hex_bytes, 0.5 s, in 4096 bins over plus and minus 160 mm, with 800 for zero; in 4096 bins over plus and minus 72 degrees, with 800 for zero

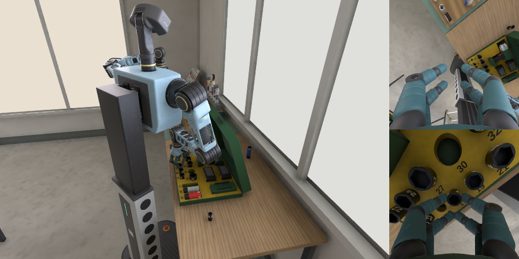R -108 766 1054, -1 100 2, -57 1 -82, 20, tips 18 -18 131, 19 19 131, -19 7 127, -19 -6 127. L -210 375 1321, 0 100 0, 90 0 -43, 24, tips 19 20 131, 19 -20 131, -19 -20 131, -19 20 131. Base. Camera 812, 0 45 89, 100 1 0

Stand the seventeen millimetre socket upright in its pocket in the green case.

7FF7FD809800800800BB080273183480092885E80087C81A800790818800800800800800800C8D800800800800800800800800800800800800800800800
